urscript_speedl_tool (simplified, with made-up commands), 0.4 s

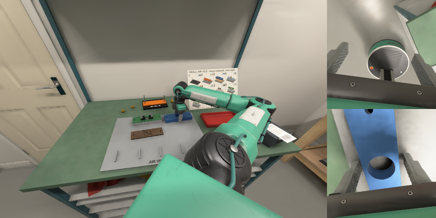R 101 482 577, 1 100 0, 21 0 -98, 73. L -635 183 60, 0 100 0, 53 0 85, 110. Base. Head -58 36. Camera 509, 0 59 81, 100 0 0

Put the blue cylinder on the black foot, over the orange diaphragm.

right: speedl(in_tool([0.001, -0.001, -0.002, -0.01, 0.00, 0.00]), a=5)
right: rq_move(149)
left: speedl(in_tool([0.000, 0.000, 0.000, 0.00, 0.00, 0.00]), a=5)
left: rq_move(0)
set_base([0.000, 0.000, 0.000])
set_head([0.00, 0.00])
